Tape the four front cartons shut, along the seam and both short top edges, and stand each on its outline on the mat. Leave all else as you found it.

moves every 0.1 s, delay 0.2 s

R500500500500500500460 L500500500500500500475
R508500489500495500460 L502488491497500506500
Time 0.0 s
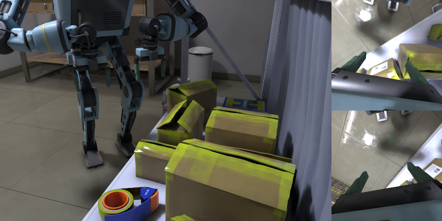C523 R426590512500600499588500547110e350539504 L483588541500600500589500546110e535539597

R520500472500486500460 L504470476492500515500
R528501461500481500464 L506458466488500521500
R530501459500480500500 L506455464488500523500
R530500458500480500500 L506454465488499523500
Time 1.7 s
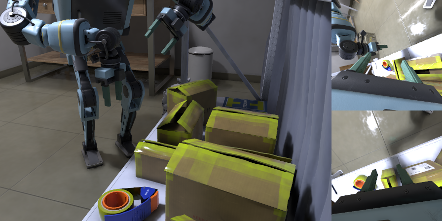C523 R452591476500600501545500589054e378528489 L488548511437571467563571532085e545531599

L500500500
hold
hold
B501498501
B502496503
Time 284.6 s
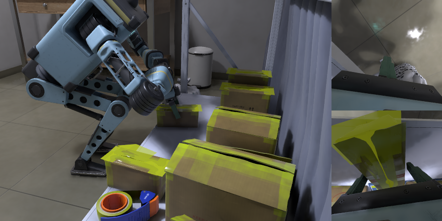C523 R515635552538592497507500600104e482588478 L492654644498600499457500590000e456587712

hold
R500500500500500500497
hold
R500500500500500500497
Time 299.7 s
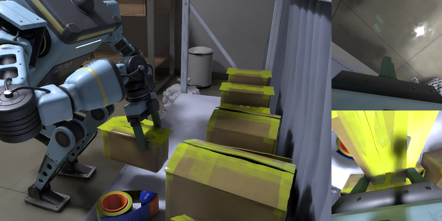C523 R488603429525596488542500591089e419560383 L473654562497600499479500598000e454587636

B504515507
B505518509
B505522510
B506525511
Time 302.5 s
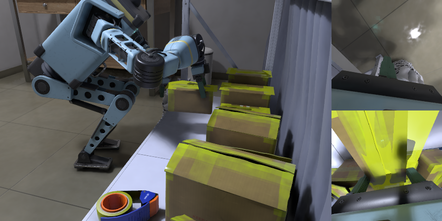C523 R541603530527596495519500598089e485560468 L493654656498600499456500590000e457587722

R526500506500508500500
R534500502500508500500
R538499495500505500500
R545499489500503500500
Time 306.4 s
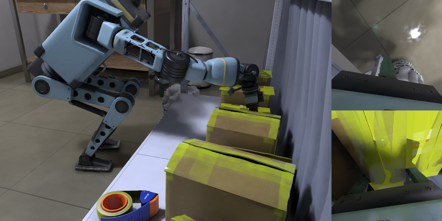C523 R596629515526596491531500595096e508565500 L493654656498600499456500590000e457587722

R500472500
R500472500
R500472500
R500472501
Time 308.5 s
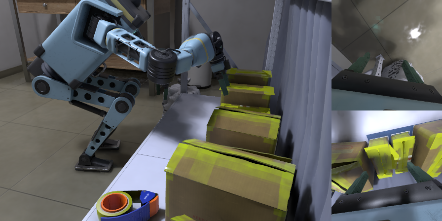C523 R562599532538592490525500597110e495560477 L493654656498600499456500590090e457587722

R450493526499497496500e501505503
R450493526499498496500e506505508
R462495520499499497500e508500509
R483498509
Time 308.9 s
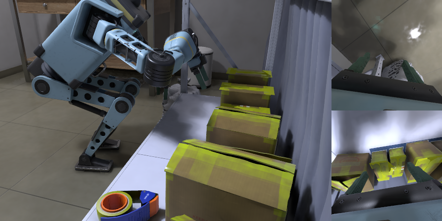C523 R541596543544589490521500598110e494562477 L493654656498600499456500590090e457587722

hold
R500500501
hold
R500500500
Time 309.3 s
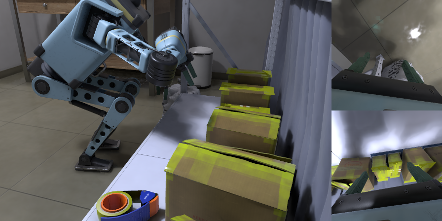C523 R531595548547588490521500598110e496562479 L493654656498600499456500590090e457587722

hold
L500500501
hold
hold
hold
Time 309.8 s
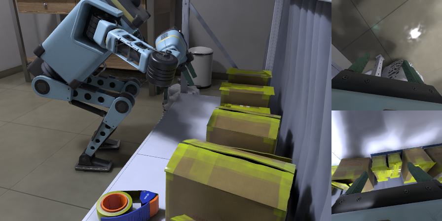C523 R531594548547588490521500598110e496562479 L493654656498600499456500590090e457587722

hold
hold
hold
hold
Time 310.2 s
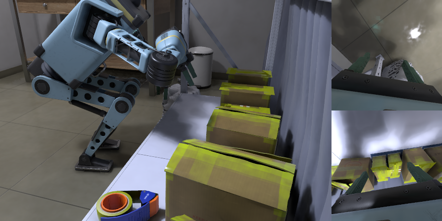C523 R531595548547588490521500598110e496562479 L493654656498600499456500590090e457586722

hold
hold
hold
hold
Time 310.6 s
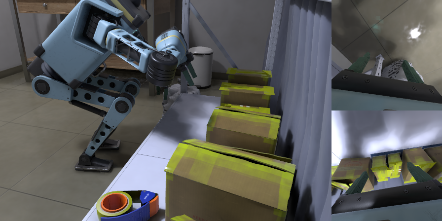C523 R531595548547588490521500598110e496562479 L493654656498600499456500590090e457586722

done
